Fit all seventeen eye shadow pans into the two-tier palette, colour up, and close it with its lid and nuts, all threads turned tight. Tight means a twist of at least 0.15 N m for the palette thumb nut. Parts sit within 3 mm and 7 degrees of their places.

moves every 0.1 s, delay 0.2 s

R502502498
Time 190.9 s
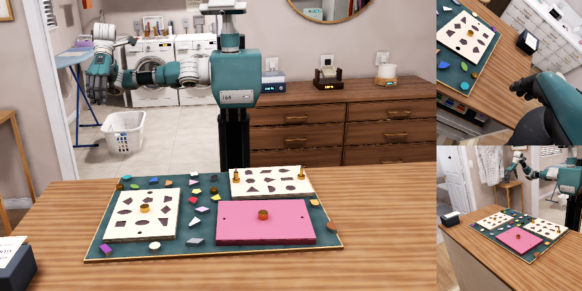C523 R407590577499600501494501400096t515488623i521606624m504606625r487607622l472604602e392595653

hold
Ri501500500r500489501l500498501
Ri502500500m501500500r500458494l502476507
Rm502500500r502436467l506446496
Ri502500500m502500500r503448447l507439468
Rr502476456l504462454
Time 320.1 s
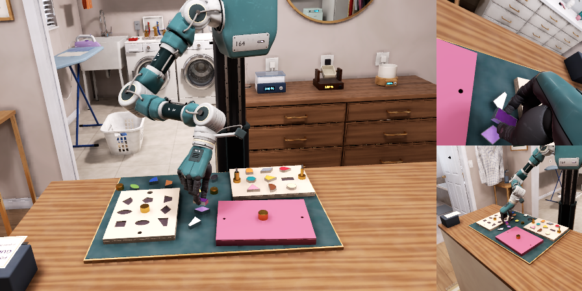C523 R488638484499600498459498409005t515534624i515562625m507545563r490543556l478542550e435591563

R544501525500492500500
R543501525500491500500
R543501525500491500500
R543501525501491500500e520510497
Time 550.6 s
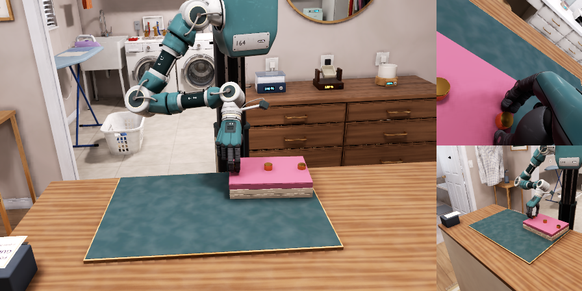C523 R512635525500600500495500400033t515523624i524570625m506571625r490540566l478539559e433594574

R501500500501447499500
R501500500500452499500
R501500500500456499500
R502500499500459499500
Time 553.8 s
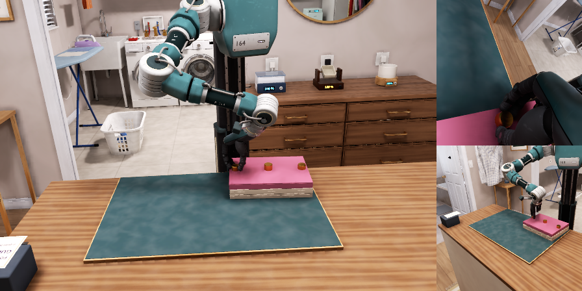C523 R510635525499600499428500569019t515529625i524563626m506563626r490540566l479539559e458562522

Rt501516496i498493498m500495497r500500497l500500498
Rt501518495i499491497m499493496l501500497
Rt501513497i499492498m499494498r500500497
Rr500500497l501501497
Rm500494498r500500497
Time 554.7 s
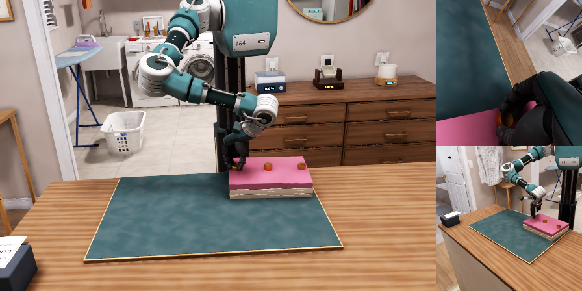C523 R510635525499600499428500570017t515530624i524562626m506561625r490540560l479539554e458562522

R500501501500550499500t502513496l500501498e470499514
R500500501500557499500i499492497m500494498
R501500501500559500500t503516495i499491497r499501499l500501499
R501500501500560500500t503518494i498490497m500492497e458495526
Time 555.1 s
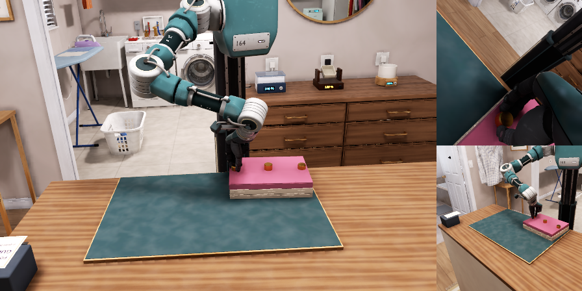C523 R510635525498600499479500598016t514530624i524562625m506561625r490541557l479540552e451563526

R501500501500560500500t504519494r499501499l500501499
R501500501499559500500r500502499
R500501502499559500500i498489496e460485532
R500500502499554499500
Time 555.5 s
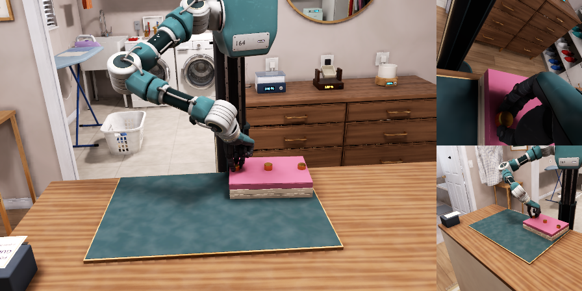C523 R510635525497600500561501579016t514531624i524562625m507561625r490542556l478542551e435562536

R501500502500546499500
R501500501500541499500
R501500502499539500500e484497522
R502500503499539500500e486508527
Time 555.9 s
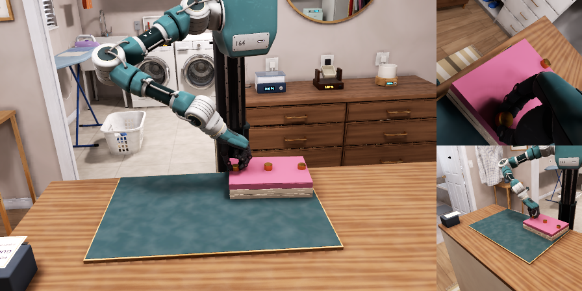C523 R511635525498600501598502518016t514530624i524562625m507561625r490543556l478542550e421557547

R502500503499539500500e490517530
R501500502500540500500
R502500502500541500500
R502500502499542500500
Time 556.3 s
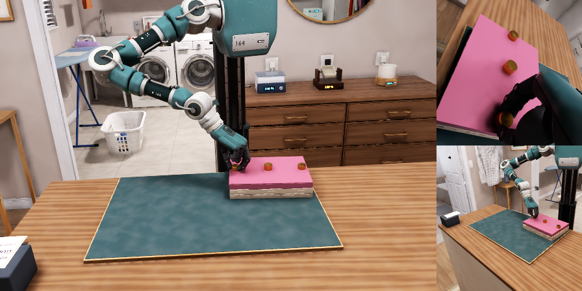C523 R511635526499600501593501463016t514531624i524562625m507561625r490543556l478542550e416561557

R502500502499547500500
R502500501499554501500
R502500501500559501500
R501500501500559501500
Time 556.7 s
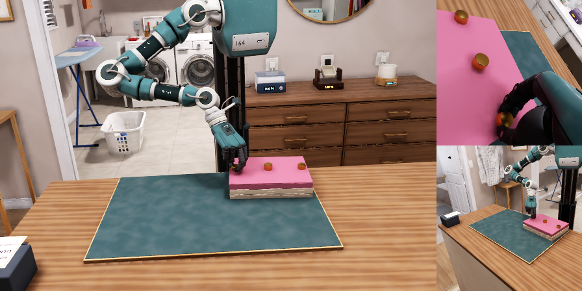C523 R511635526500600501553501415016t514531624i524562625m507561625r490543556l478542550e418572566

R501500501500548501500
R501500501500534501500
R501500501500523501500
R502500501500518501500t505519494
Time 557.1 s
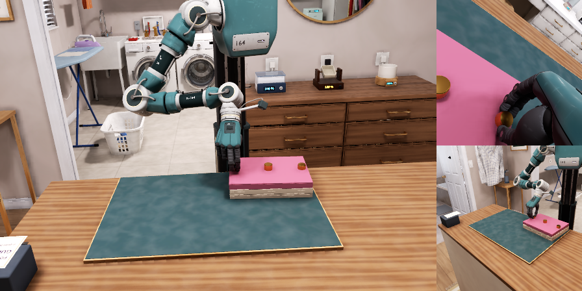C523 R512635525501600500482500402016t514531624i524562625m507561625r490543556l478542550e435595574

R502500501500511501500t504514496i499492498m499494498
R502500501500505501500t504513496m499495498
Rt504515495i499491497m499494497
Rt503513496i498491497m500495498
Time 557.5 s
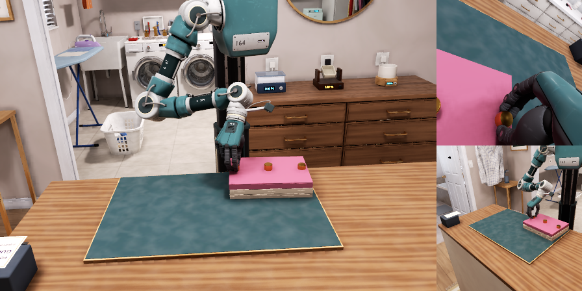C523 R512635525500600499461500408016t515530624i524562625m506561625r490543556l478542550e444601577

Rt503511497i498493498
Rt501505499i499497499m500498499
Rt500499500i501500500m500501500
Rt500499500i501501500m500501500
Rt500498500i500502500m500502500
Rt500498500i500502500m500502500
Rt500496500i500505500m500505500
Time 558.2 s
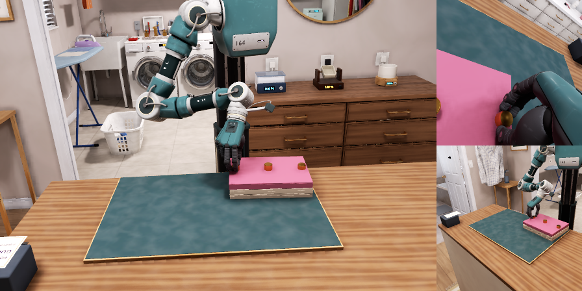C523 R512635525500600499461499408020t515529624i525564626m506563625r490543556l478542550e445602577

Rt500495500i500506500m500508500r500499502l500499501
Rm500506500r500498506l501498505
Ri499502500r500498504l500498504
R500501500500499500500r500499507l501499506
R501501499500489500500t500499500r500499505e486490494
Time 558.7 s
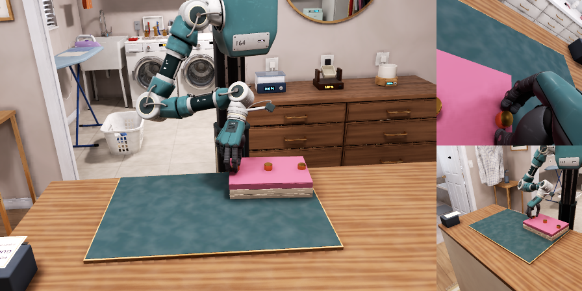C523 R512635526500600499461499408032t515524624i524571626m506571625r490542558l478541552e445602576

R501501499500477500500r500499505l501500504
R501501499500461500500r500500502l500500502
R500501501500449500500r500500501e446450485
R500501501500442499500
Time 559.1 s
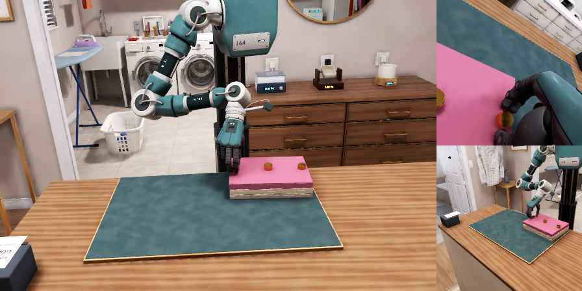C523 R512635525500600500476500403033t515523624i524571626m506571625r490540565l479539558e439598575

R501501501500441499500
R502500501500446499500
R502500501500452499500
R502500500501455499500
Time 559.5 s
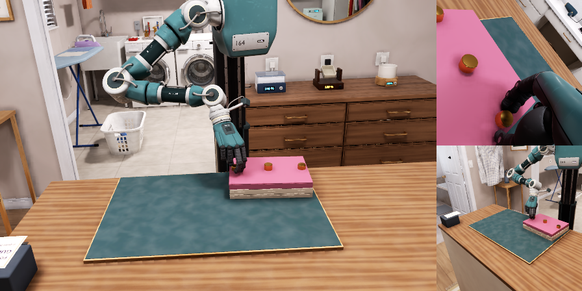C523 R511635526499600500551501414033t515523624i524571626m506571625r490540566l478539559e420577568

R501501499500459499500
R501500498500462499500
R501501499500463500500e505483477
R502500500500461500500
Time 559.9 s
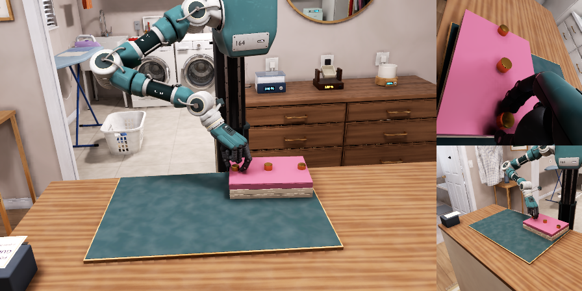C523 R511635526499600501593502462033t515523624i524571626m506571625r490540566l478539559e416563559

R502501500500459500500
R502500501501457499500
R502501501501452500500
R502501501500445500500
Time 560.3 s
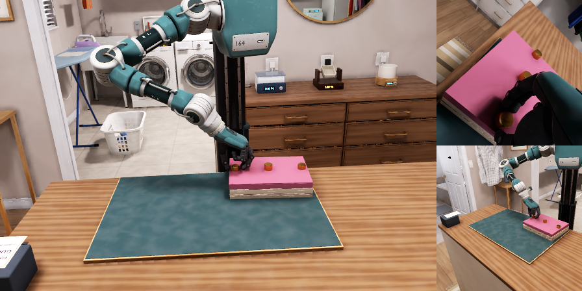C523 R511636526498600500599502516033t515523624i524571626m506571625r490540566l478539559e420559550

R502501501500441500500
R501500501500440500500
R500501501500440501500e541503469
R500501501500440501500e540495469
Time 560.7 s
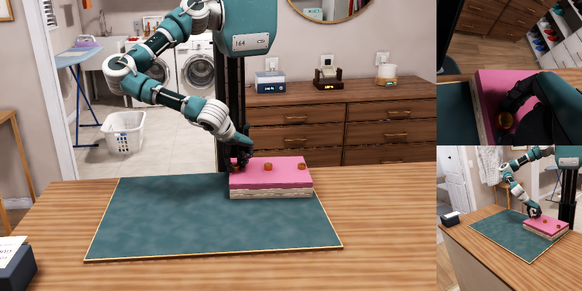C523 R511635525499600500561501579033t515523624i524571626m506571625r490540566l478539559e432565539

R501501501500440501500
R501501501499443501500
R500501501499455501500
R500501501499469501500e516493489
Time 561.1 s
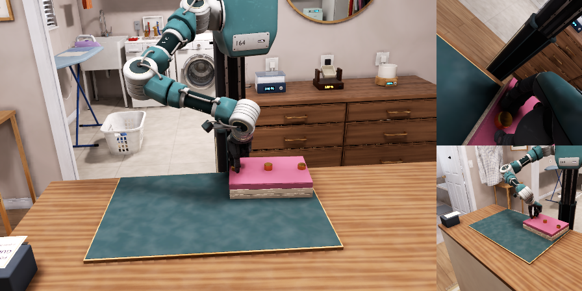C523 R510635525499600500490500600033t515523624i524571626m506571625r490540566l478539559e449565528

R501501501500478501500e512488489
R501501501500483500500e510485489
R501501501500490500500
hold
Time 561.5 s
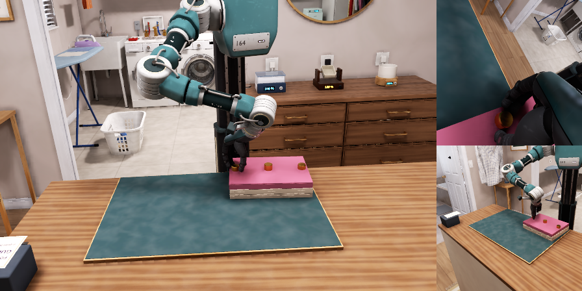C523 R510635525498600499434500575033t515523624i524571626m506571625r490540566l478539559e457563523

hold
Rt500502500i500496500m500497500
Rt500505500i500493500m500495500
Rm500495500
Rt500504500i500493499m500495499
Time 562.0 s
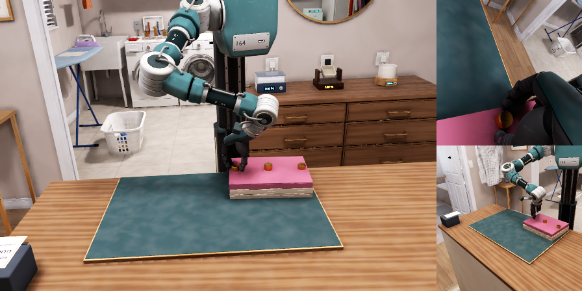C523 R510635525499600499428499569033t515523624i524570626m506571625r490540566l478539559e459561522

Rt500504500i500493499m500495499
Ri500496500m500495500
Rt500499500i500499500
Rt500503499i499497499m501500500
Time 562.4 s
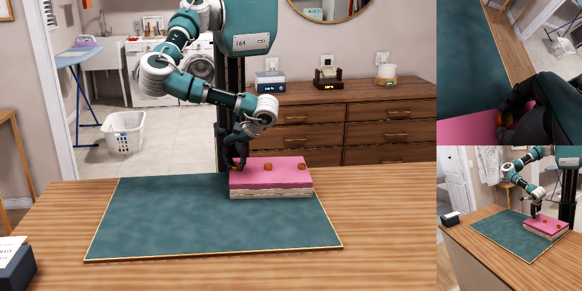C523 R510635525498600499428499569020t515528624i524562626m506563625r490540566l478539559e459561522

Rt501511497i499493498m500497498r500500498l501500499
Rt501516496i499491497m500495497r500500497l501500497
Rt501514496
Rm500494498r500500497
Rr500500497l500500498
Rl500500498
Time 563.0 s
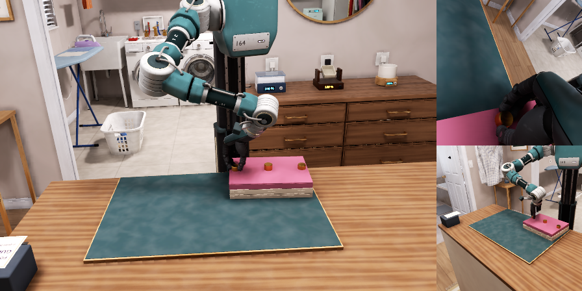C523 R510635525498600499428499569017t515530624i525561626m506562625r490540563l479539556e459561522

R500500501499502500500r500500497l500501498
R500500501500513500500
R501500501500526500500r500501497l500501498
R501500501500542500500
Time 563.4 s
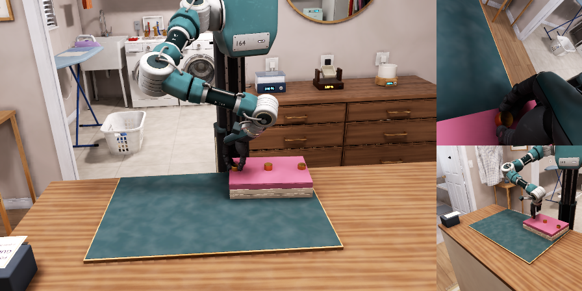C523 R510635525498600499430500571017t515530624i525561625m507562625r490540560l479540554e459561522

R501500501500553500500e469500515
R501500501500558500500t504513497r500501498l500501498
R501500501500559500500t504515496i498491497m499493497
R501500502500559500500t505517495i497490497m499492496e456493527
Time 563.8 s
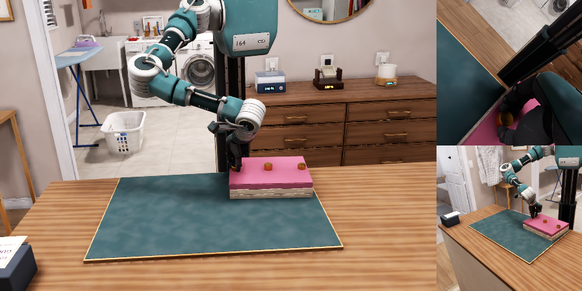C523 R510635525498600500486500599017t513530624i525561625m507562625r490541558l478541552e450563526

R500500502499559500500t504519494i497489496m499491496r499502499
R501500502499559500500m500492497
R501500501499558499500
R501500501499552499500t505519494e469484527
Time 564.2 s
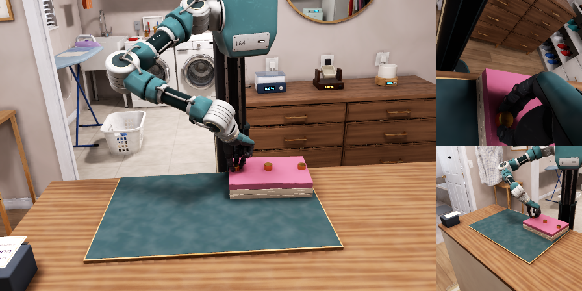C523 R510636525497600500565502576016t514530624i524561625m505561624r490542556l478542551e433561536

R501500502499544499500
R501500502500540500500
R501500502500538500500e485500523
R502500503499538500500e487512529
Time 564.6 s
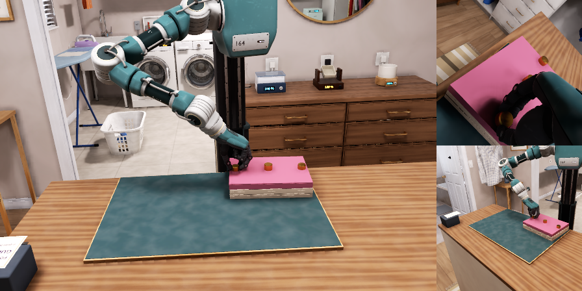C523 R511636525498600501599502514016t514530624i524561625m506561625r490543556l478542551e421557547

R502500503499538500500e490518530
R502500503499539500500
R502500502499540500500
R502500502499542500500
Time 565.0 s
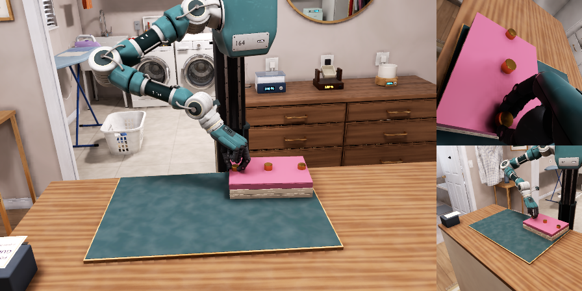C523 R511636526499600501592502460016t514530624i524561625m506561625r490543556l478542551e416561557

R502500502499549500500
R502500501500556500500
R502500501500559500500
R502500501499557501500
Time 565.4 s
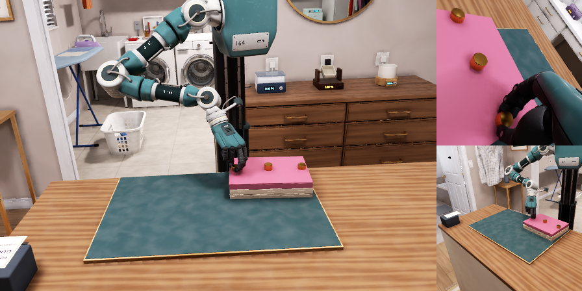C523 R511636526500600501549501413016t514531624i524561625m506561625r490543556l478542551e418573566

R502500501499545501500
R502500501500531501500e534527504
R502500501501522501500
R502500501500517501500
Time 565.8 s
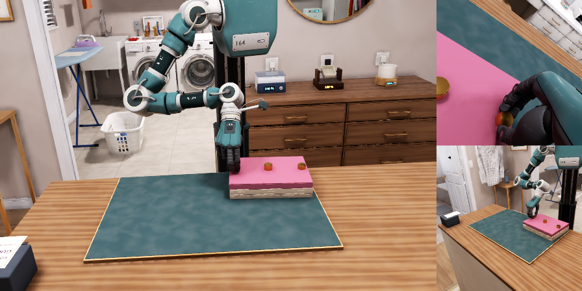C523 R512635525501600499480500402016t514531624i524561625m506561625r490543556l478542551e435595574

R502500501500510501500
hold
hold
Rt503512497i498493498m500495498
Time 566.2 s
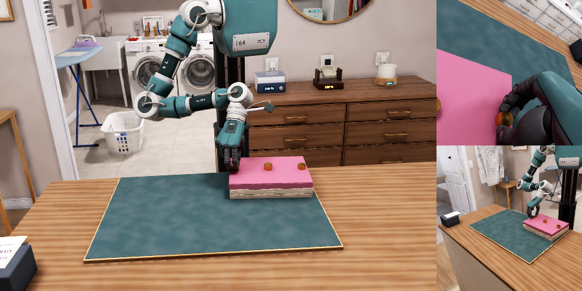C523 R512635525500600499461499408016t515531624i524561625m506561625r490543556l478542551e443601575

Rt501504499i499497499m500498499
Rt500499500i500501500m500501500
R502500500t500499500i500501500m500501500
Rt500498500i500501500m500501500
R501500500t500498500i500502500m500502500
Rt500494500i500507500m500505500r500499501l500499501
Rt501495500i500507500m500507500r500499502
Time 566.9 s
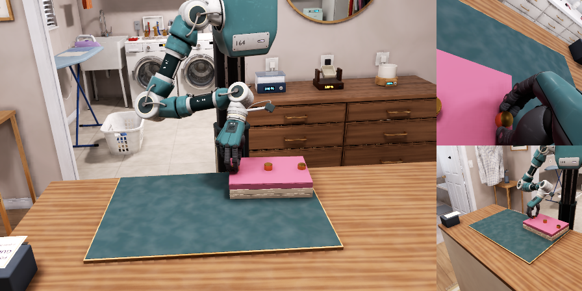C523 R512635525500600499461499408021t514528624i524563626m506564625r490543556l478542551e444601575

Rr500498506l501498505
Rr500499504l501499504
R501501500500498500500r500497504l501498504
R501501500500488500500m501500500r500498503l501498503
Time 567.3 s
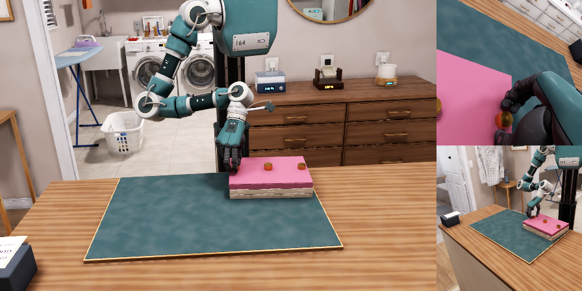C523 R512635525500600499461499408033t515523624i524570626m506571625r490541560l478540554e444601575

R501501500500474500500r500499503l501499503
R500501500500458500500e454462488
R500502500500447500500r500500502
R501501500500442500500r500500502l500501501
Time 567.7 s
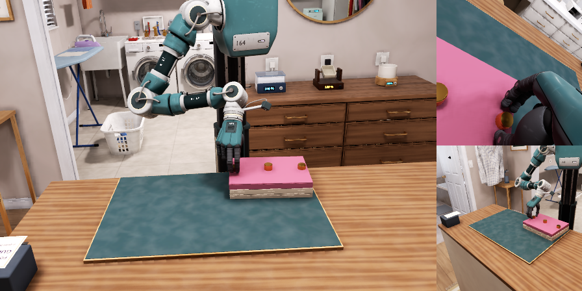C523 R512635525500600500485500401033t515523624i524571626m507571625r490539564l479538558e438597574

R502500501500441499500
R502500501500446499500r500501501
R501500500500452499500
R501501500501456499500
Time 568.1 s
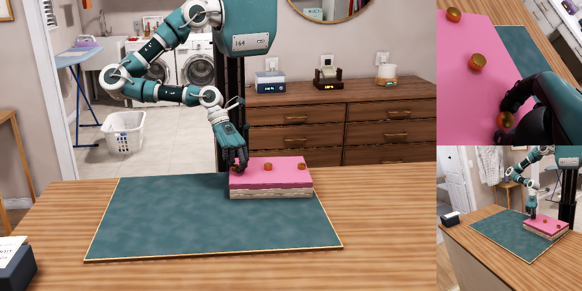C523 R511635526499600500562501422033t515523624i524571626m507571625r490539566l479539559e420576567

R501500499500459499500e497469476
R501500499500461499500e502471472
R501501499500462500500e507476471
R501501499500461500500
